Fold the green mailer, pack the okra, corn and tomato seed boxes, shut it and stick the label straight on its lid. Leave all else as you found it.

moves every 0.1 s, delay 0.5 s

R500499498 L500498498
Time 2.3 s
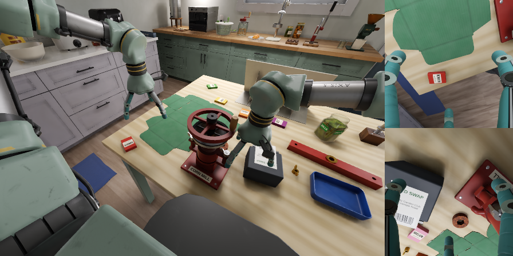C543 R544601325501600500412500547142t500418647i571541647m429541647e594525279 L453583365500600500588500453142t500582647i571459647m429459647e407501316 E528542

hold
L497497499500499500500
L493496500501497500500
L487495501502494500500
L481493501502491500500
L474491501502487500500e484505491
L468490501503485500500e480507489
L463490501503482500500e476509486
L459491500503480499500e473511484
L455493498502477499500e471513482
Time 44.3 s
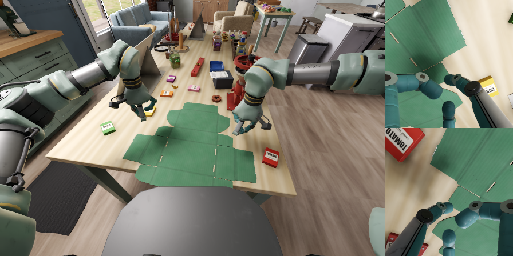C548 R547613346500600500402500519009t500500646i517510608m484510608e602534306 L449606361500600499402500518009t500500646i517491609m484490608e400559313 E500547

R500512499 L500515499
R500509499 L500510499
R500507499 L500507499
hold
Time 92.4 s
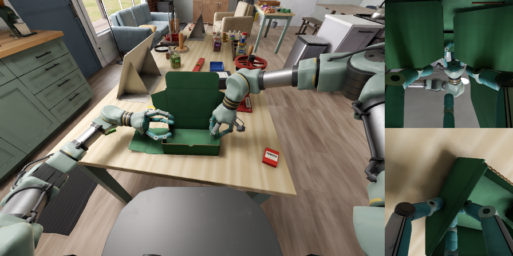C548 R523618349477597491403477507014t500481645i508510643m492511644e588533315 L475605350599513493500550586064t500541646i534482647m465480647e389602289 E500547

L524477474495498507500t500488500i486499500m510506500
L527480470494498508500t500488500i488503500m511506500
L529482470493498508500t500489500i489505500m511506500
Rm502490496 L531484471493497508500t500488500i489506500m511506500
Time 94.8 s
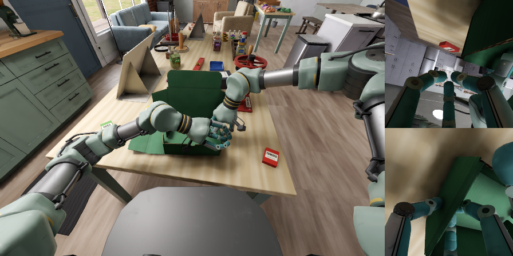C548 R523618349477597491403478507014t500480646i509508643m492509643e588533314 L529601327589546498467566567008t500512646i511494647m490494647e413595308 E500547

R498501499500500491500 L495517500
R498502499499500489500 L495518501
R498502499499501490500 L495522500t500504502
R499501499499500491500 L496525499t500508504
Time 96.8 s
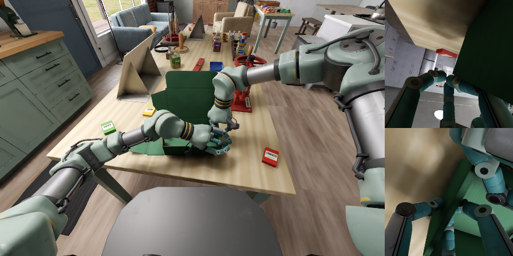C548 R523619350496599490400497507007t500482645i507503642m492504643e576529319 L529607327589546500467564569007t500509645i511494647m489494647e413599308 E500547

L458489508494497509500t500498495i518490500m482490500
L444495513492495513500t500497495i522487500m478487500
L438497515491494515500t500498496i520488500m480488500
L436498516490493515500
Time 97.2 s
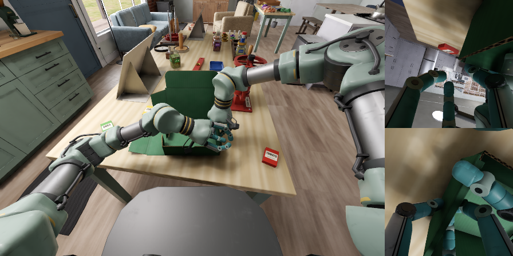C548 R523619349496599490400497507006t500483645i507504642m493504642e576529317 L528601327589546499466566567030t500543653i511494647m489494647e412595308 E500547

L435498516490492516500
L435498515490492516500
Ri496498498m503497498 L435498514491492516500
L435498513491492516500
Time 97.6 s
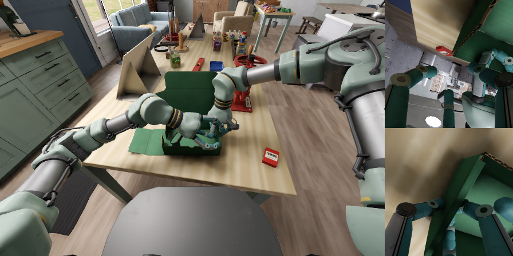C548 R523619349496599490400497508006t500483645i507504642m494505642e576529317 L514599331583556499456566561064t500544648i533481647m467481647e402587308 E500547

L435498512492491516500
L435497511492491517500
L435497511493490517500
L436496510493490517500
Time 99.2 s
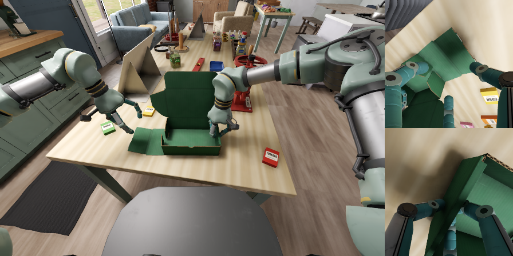C548 R523619349496599490400497508006t500485645i506506642m494507642e577529318 L432602348528596499405528511075t500546647i539477647m461477647e374555292 E500547

Ri495496497m504495497 L500531500
L502519499
L502509499
hold
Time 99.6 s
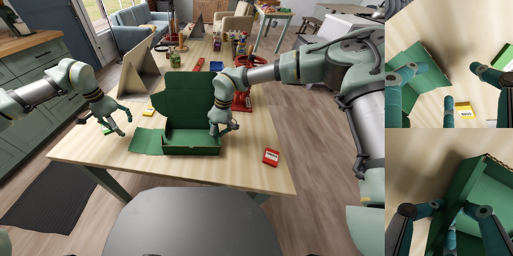C548 R523619349496599490400497508006t500484645i507505642m494506643e577529317 L420614353521598499402521505075t500546647i539477647m461477647e374558292 E500547

hold
hold
hold
hold
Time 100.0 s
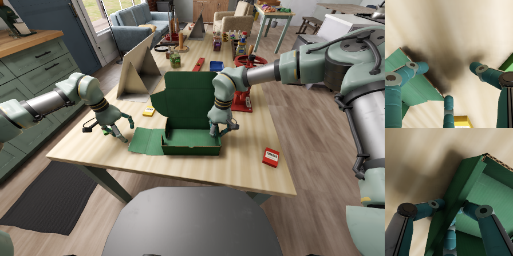C548 R523619349496599490400497508006t500484645i507505642m494506643e577529317 L420623353520598499402520505075t500546647i539477647m461477647e374563292 E500547

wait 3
L501500494500498504500
L502501489500497508500
L508502489500497508500
L514501492
L516499496500499499500
L514496498500499493500
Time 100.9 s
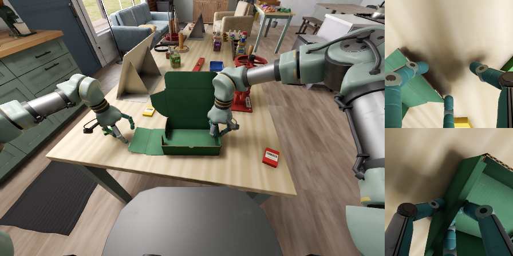C548 R523619349496599490400497508006t500484645i507505642m494506643e577529317 L420623353519598499402519504075t500546647i539477647m461477647e374563292 E500547

L513492499500500487500
L514489499500500483500i501495500m499495500
L517487499500501481500
L521486498500500481500i502493500m498493500e497507495
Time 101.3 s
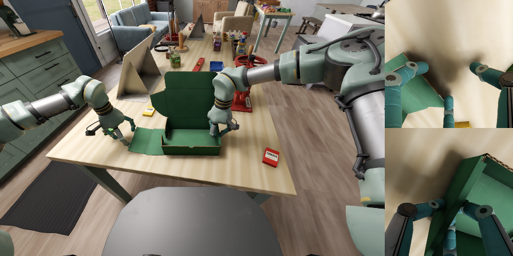C548 R523619349496599490400497508006t500484645i507505642m494506643e577529317 L422624350513599500401513502074t500546647i540479647m461479647e374562292 E500547

L523488498500501481500i502492501m498492501e498507496
L523492498499500482500i502491501m498491501
L519492499500500483500i501494500m499493500
L519494499500500483500t500497500i497499500m503500500
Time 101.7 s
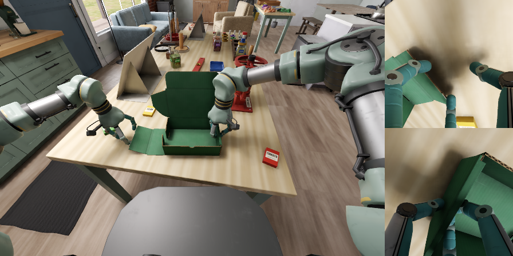C548 R524619349496599490400497508006t500483645i506504642m494505643e577529318 L426621350527596500404527501072t500546647i539483646m461483646e373564290 E500547

L525499499500500477500t500496499i494504499m505505499
L531503499500500471500t500491499i488509498m511509498
L535506499500500468500t500486497i482511496m517512496
L535505499500500470500t500483497i481511495m520511495
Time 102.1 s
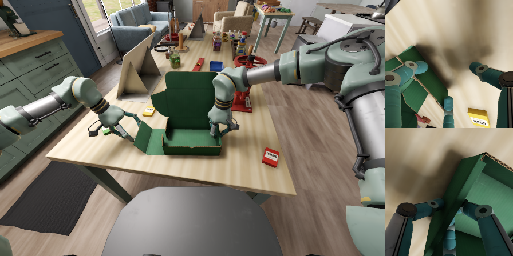C548 R523620349496599490400497508006t500483645i506504642m494505643e577529318 L433618350546589499411546501079t500546647i541475647m459474647e372567288 E500547

L532503499500500477500t500504501i505496502m495496502
L528500499500500484500i513491504m487490504
L522494499i518488505m482487505
L518488499i514491503m486490503
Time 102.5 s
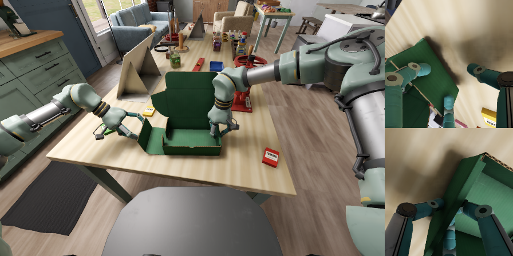C548 R524620349496599490400497508006t500483645i506504642m494505643e577529318 L442618350568573499427568501055t500537645i530483645m469484645e372574286 E500547

L515482499500500500500i509494501m491494501
L517480499500500502500i505497501
L521480498500500505500t500495500i494504499m506504499
L525483498500500507500t500489498i484510496m517510496
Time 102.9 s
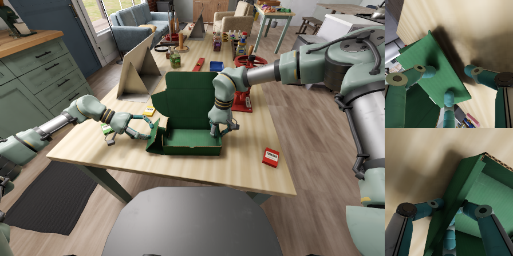C548 R524620349496599490400497508006t500483645i506504642m494505643e577529318 L451618350582557499443582501062t500540646i534480646m466481646e374582286 E500547

L530485498501500511500t500483496i476514493m523514493
L533489499501500513500t500488497i484510496m515510496
L535493499501500515500t500498499i497503499m503502499
L535496499500500516500t500510502i511495503m489494503
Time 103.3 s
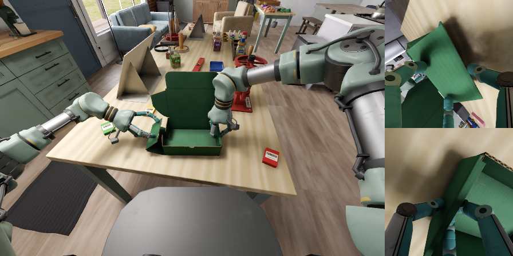C548 R524620349496599490400497508006t500483645i506504642m494505643e577529318 L456613350582558499442582501075t500542646i541476648m459476647e375580288 E500547

L529500499500500516500t500516503i518491504m482490504
L522502499500500515500t500507503i511495504m490495504
L517506499500499517500t500507501i511495502m492496502
L514510498500499521500t500501501i504498501m499500501
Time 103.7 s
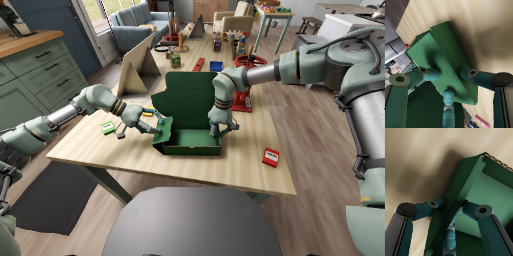C548 R524620349496599490400497508006t500483645i506504642m494505643e577529318 L465609349574567499433574502036t500529644i521487643m479487642e379576294 E500547

L512512499501500524500i503499500
L509511499501500525500t500496500i496502500m503502500
L505510499501500526500t500495499
L503509499501500526500t500497499i495503499m504503499
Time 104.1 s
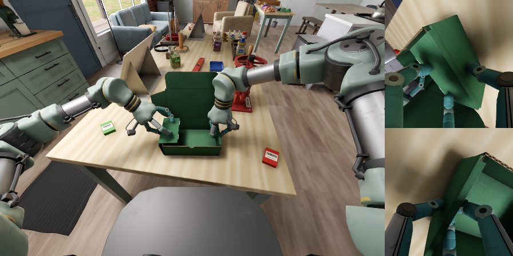C548 R523620349496599490400497508006t500483645i506504642m494505643e577529318 L472610349562579499421562501067t500542647i536479647m465479647e385571302 E500547

L501508500501500524500t500500499i495503500m504503500
L500507500500500522500t500501500i495503500m504503500
L499506500499500519500i496503500m504503500
L499505500498500516500i495503500m504503500
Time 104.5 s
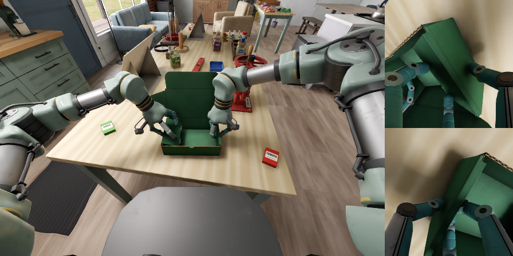C548 R523620349496599490400497508006t500484645i506504642m494505643e576529318 L474614349539592499408539502066t500541647i536479647m465479647e394564309 E500547

L497503501498500511500i495504500m504503500
L497501501497500507500i495504500m504503500
L495500501497500503500i495504500m505504500
L495499501497500500500i494504499m505504499
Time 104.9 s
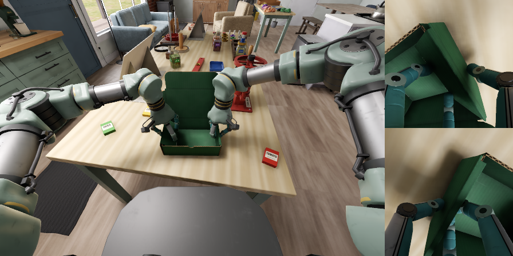C548 R523620349496599490400497508005t500484645i506505642m494505643e576529318 L474617349516599500401516502060t500541647i532481647m469481647e403557315 E500547

L494499500497500497500i494504499m505504499
L494499501497499495500i494504499m505504499
L494499501497499494500
L495498501497499494500i496504500m504504500
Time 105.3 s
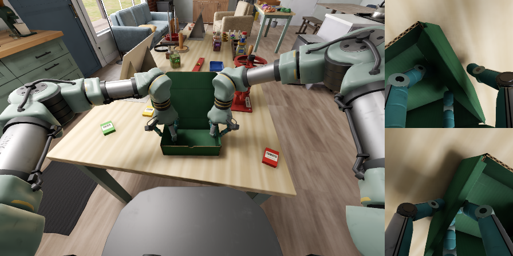C548 R523620349496599490400497508006t500484645i506505642m494506643e576529317 L473618350506600497400506502054t500541647i527484647m472483647e408554317 E500547

L495498501497500494500i496504500m504504500
L496499501497500494500i495504500m507506500
Ri494495497m506494496 L496499500498499494500t500498499i497503498m503503498
L495499500499499494500t500494499i492506496m507506496
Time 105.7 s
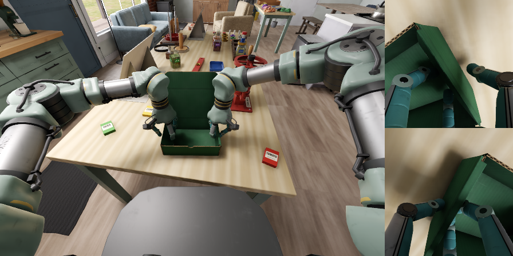C548 R523620349496599490400497507006t500484645i506505642m494506643e576529317 L472618350510599493400510501047t500541647i522486647m477485647e406555317 E500547

L495499499499499494500t500489498i487509493m512509493
Lt500490498i488509493m512510494
L497500499t500490498i487510492m513511493
Ri494493496m506492496 Lt500493498i489510493m511509494
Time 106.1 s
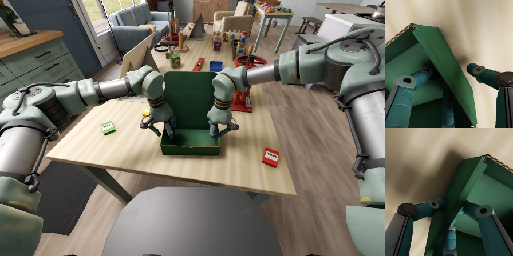C548 R523620349496599490400497507006t500485645i506506643m494506643e576529317 L471618350516598490401516500043t500541646i519487648m479486648e404557315 E500547

hold
R502501499 Li493508495m506507495
hold
hold
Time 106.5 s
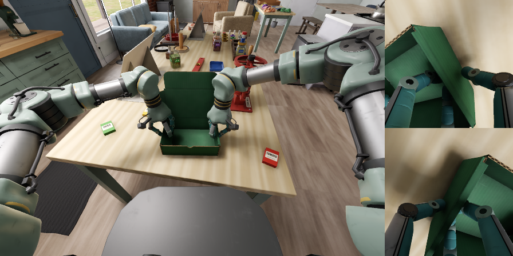C548 R523620349496599490400496507006t500485645i506506643m494507643e576529318 L470618350522597489402522499022t500529644i510491643m488490643e401559314 E500547

hold
R500499499
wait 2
Rt501507498i493493495m507492495
Lt500493498i489510494m509509496
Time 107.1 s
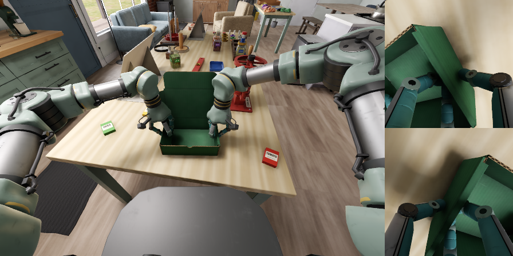C548 R522620349496599490400496507006t500485645i506506643m494507643e576529318 L470618350522597489402522499015t500526643i507492642m493492641e401559314 E500547

R500499499
Lt500493498
Lt500492498i488510493m510509494
hold
R500499499m506492495 Lt500491497i488510492
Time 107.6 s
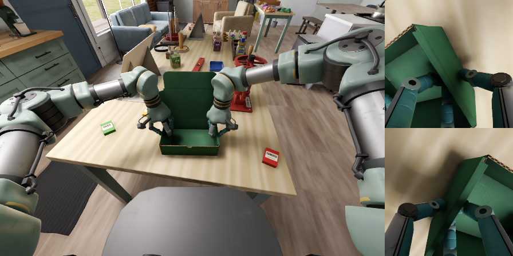C548 R522619349496599490400496507006t500485645i506506643m494507643e576529318 L470618350522597489402522499015t500526643i507493642m493492641e401559314 E500547

Rt500508497m507492495 Lm510509493
Ri494493495m506492495 Lt500490497
Ri493493495
Rt500507497i494493495 Lt500491497i489510492
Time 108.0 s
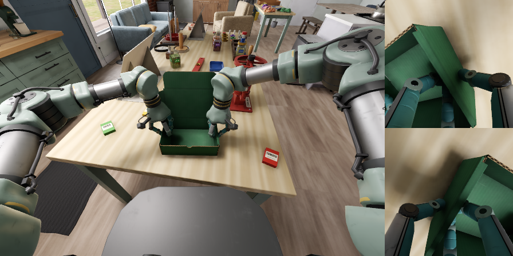C548 R522619349496599490400497507006t500485646i506506643m494507643e576529318 L470618350522597489402522499012t500525644i506494643m494493643e401559314 E500547

Rt500503499i498497498m502497498 Lt500492497i490509493m509508494
Rt500499500i502500500m498500500 Lt500493498m508508495
Rt500498500i503501500m497501500 Li491509494
Rt500497500i504501500m496501500 Li490509494
Rt500496500i504502500m496502500
Rt500495500i508503502m491503502
Ri510504503m489503503 Lm508508495
Lm508507495
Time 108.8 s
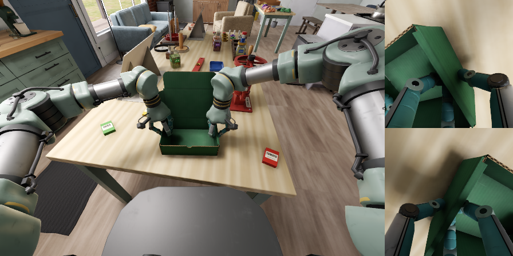C548 R522619349496599490400497507008t500484646i507507643m493507644e576529318 L470618350522597489402522499011t500524645i506494644m494493643e401559314 E500547

Rm496501501
Ri502500501 Li490508494
hold
hold
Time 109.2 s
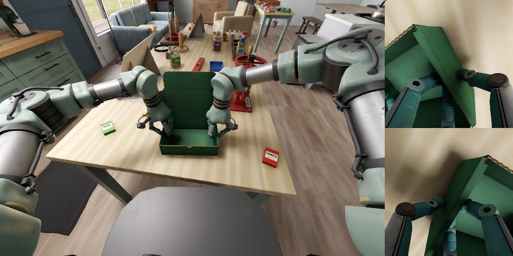C548 R522619349496599490400496507020t500479646i513509644m487510644e576529318 L470618350522597489402522499011t500524645i505494644m494494643e401559314 E500547

R501495499
R503491499
R504479499
R503467498
R502458497
R500455495t500501500i498499500m500499500
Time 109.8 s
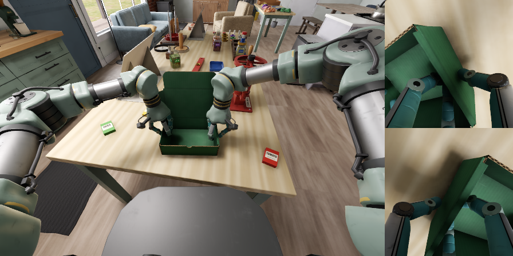C548 R522619349496599490400496507029t500478646i520511647m481511646e576529318 L470618350522597489402522499011t500524645i505494645m494494644e401559314 E500547

R493462491501497504500t500509500i491495500m508494500
R484473486502494511500t500502500i497499499m502498499
R475482483503490516500t500505498i492496496m508495497
R471487481504488519500t500504500i496498500m503498500
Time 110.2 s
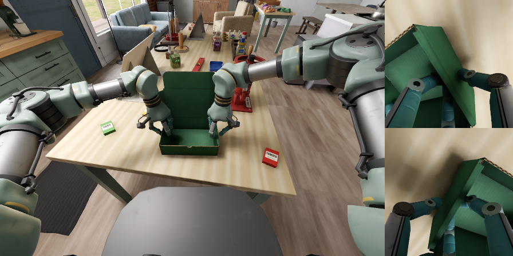C548 R523613349496599490400496507030t500478646i520511647m480513646e577524316 L470618350522597489402522499011t500524645i505495645m494494644e401559314 E500547

R469489481505487520500t500503501i498499501m502499501
R469490480506488521500t500502501i499499502m501499502
R469491481507488521500i499499500m501499500
R470492482508488521500t500505498i493496497m507496497
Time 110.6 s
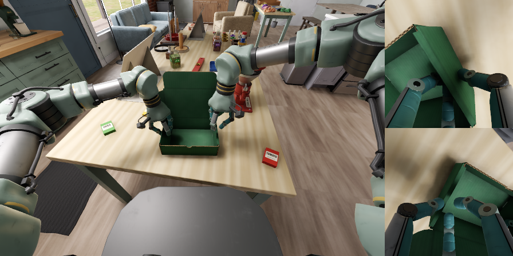C548 R520602347490599491401491504019t500482646i515509646m484509646e581519313 L470618351522597489402522499011t500524645i505495645m494494644e401559314 E500547

R469493483509488520500t500501500i499499500m501500500
R469494484509489520500t500504499i495497498m505497498
R469496485509489520500t500499501i501501501m499501501
R470497486510489520500i502501501m499501501
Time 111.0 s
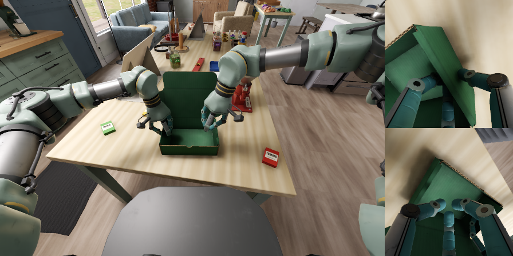C548 R510599341471595494405470489012t500486646i512507647m487507647e588523311 L470618351522597489402522499011t500524645i505495645m494494644e401559314 E500547

R470498487511490520500
R470499487512490520500
R470500488512491520500
R470501489512491520500
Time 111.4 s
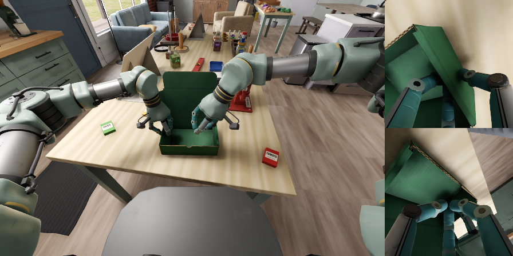C548 R500597336451587497416452474004t500489646i508504645m491505645e592530311 L470618351522597489402522499011t500524645i505495645m494494644e401559314 E500547

R470502490513492520500e499532505
R470503491513492520500e498531505
R470504492514493519500e493533506
R469506493514494519500e491535507
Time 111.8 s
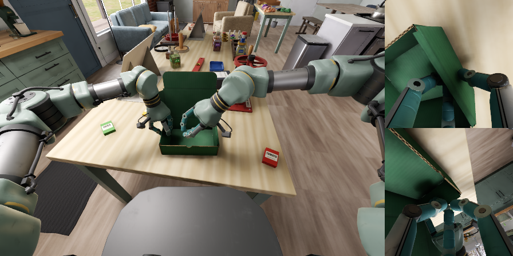C548 R490596332434575500432440459008t500488646i510506646m490506646e595538312 L470618351522597489402522499011t500524645i505495645m494494644e401559314 E500547

R464507495511495515500
R458509497
R457510499
R461509499
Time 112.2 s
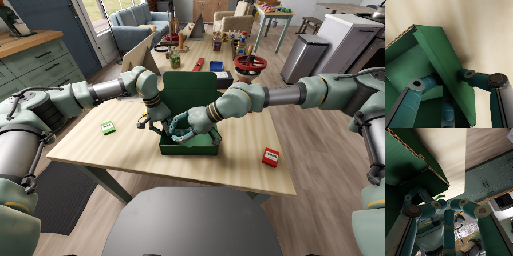C548 R480597330419559503450434445008t500488646i510506646m490506646e594547314 L470618351522597489402522499011t500524645i505495645m494494644e401559314 E500547

R472511499
R483513498e484518504
R492516498e492516501 L500501499500500502500
R499517498e496511500 L501502499500500504500
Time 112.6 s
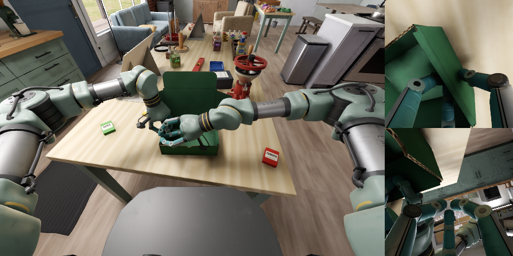C548 R468599329411546504463434435008t500488646i510506646m490506646e587557317 L470618351521597489402522499011t500524645i505495645m494494644e401559314 E500547

R502518499e498511499 L502502499500500508500
R504518499e502511498 L502502499501500510500
R504520499e501511498 L502502499501500511500
R505524498t500494502e500511498 L502502499500500510500
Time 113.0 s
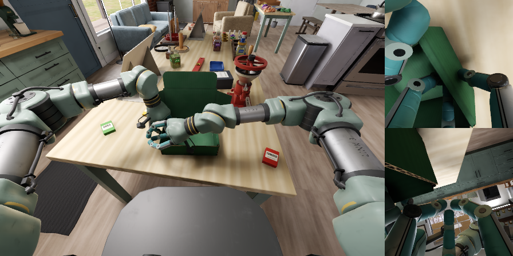C548 R460603329411545504463434435008t500488646i510506646m490506646e581564319 L470618351522597489402522499011t500524645i505495645m494494644e401558314 E500547

R504525498t500490504e500512498 L501502499500500508500
R504526497497501499500t500486506e499513498 L502501499500500507500
R502524496t500481509m500499500
Rt500478510 L502499500500500503500m510503496
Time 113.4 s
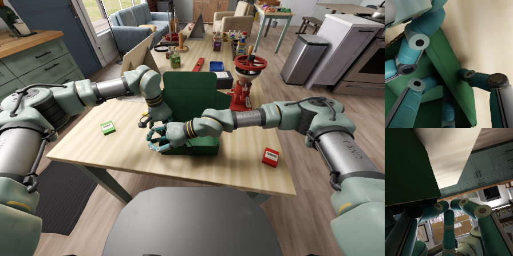C548 R460607330411544505464435434004t500494644i510506646m490506646e581567319 L470618351514598490401514499010t500524645i505496644m493495644e405556316 E500547

Rt500475511 L501499500
Rt500472511 Lt500495499i490504495
Rt500470511 Lt500494498
Rt500468511 Li489504494m510503495
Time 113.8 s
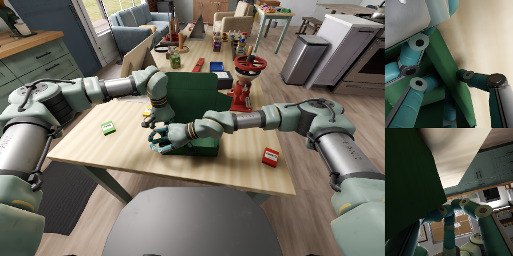C548 R461609331411545505464436432001t500500640i511507647m489507647e581567319 L469619351505599490400505499006t500522644i505499644m493499643e408554318 E500547

Rt500466511 Lt500494498i490504494m509503495
R500510497t500463511 Lt500497499i495502498m504501498
R499496497t500462511 Lt500501500i501500500m500499500
R499485498t500462510e500486502 Lt500502500i502499500m499499500
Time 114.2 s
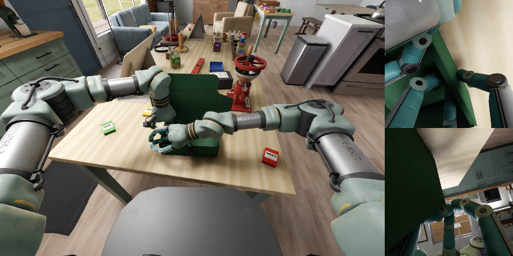C548 R461609331411545506463436432002t500499642i511506647m489507647e581567319 L470619351503599490400503499006t500522645i505500644m494499644e409554319 E500547

R500477499t500467507e502479502 Lt500503500i503498500m498499500
R502475500t500477503 L500495499t500503500m497498500
R506475498i502501500m499501500 L500489499i502499500
R519478503498501492500t500491497i509506500m491505500 L500476497t500499500m498499500
R536482510496502478500t500487494i516510500m484509500 L501464497t500496500i502499500
